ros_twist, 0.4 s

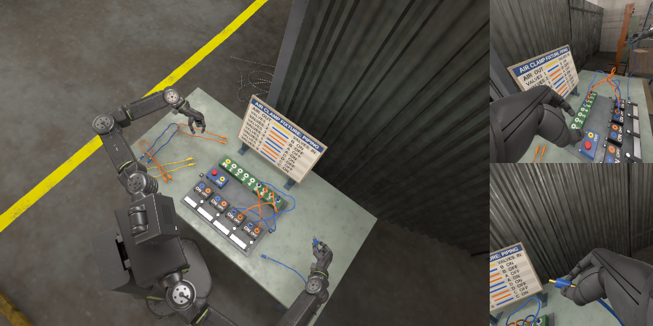R 623 -246 401, 9 85 -52, 99 -11 0, 2, tips 13 29 104, 14 50 105, 5 38 52, -9 36 47, -18 35 43. L 373 419 397, -15 -55 -82, -97 25 0, 14, tips 12 -21 104, 13 -58 105, 5 -36 62, -9 -34 55, -18 -33 50. Base. Camera 150 -281 1652, 26 34 -90, 90 -42 10

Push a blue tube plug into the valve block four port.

right_twist: {linear: {x: 0.011, y: 0.004, z: 0.221}, angular: {x: 0.14, y: -0.04, z: -0.32}}
right_gripper: {position: 0.000}
right_thumb: {thumb_x: 0.000, thumb_y: 0.000, thumb_z: 0.000}
right_index: {index_x: 0.000, index_y: 0.000, index_z: 0.000}
right_middle: {middle_x: 0.000, middle_y: 0.000, middle_z: 0.000}
right_ring: {ring_x: 0.000, ring_y: 0.000, ring_z: 0.000}
right_little: {little_x: 0.000, little_y: 0.000, little_z: 0.000}
left_twist: {linear: {x: 0.000, y: 0.000, z: 0.000}, angular: {x: 0.00, y: 0.00, z: 0.00}}
left_gripper: {position: 0.014}
left_thumb: {thumb_x: 0.000, thumb_y: 0.000, thumb_z: 0.000}
left_index: {index_x: 0.000, index_y: 0.000, index_z: 0.000}
left_middle: {middle_x: 0.000, middle_y: 0.000, middle_z: 0.000}
left_ring: {ring_x: 0.000, ring_y: 0.000, ring_z: 0.000}
left_little: {little_x: 0.000, little_y: 0.000, little_z: 0.000}
cmd_vel: {linear: {x: 0.000, y: 0.000}, angular: {z: 0.000}}
